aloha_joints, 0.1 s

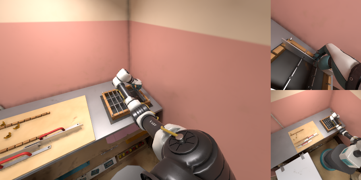R joints 46 23 57 -26 -100 84, 513 -549 97, -1 -8 -100, -26 -96 8, 0, tips 15 39 125, 24 53 126, 6 52 126, -10 42 58, -22 41 52. Torso joints 358. Base. Head -45 38. Camera 68 -67 630, 53 -56 -64, -71 -70 2
[0.796, 0.395, 0.987, -0.457, -1.748, 1.463, 0.00, 0.015, 0.039, 0.125, 0.024, 0.053, 0.126, 0.006, 0.052, 0.126, -0.010, 0.042, 0.058, -0.022, 0.041, 0.052, 0.358, 0.000, 0.000, 0.000, -0.794, 0.665]

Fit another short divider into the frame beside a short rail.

[0.791, 0.396, 0.989, -0.455, -1.746, 1.465, 0.00, 0.015, 0.046, 0.122, 0.023, 0.049, 0.125, 0.006, 0.049, 0.124, -0.010, 0.042, 0.057, -0.021, 0.041, 0.052, 0.358, 0.000, 0.000, 0.000, -0.793, 0.665]
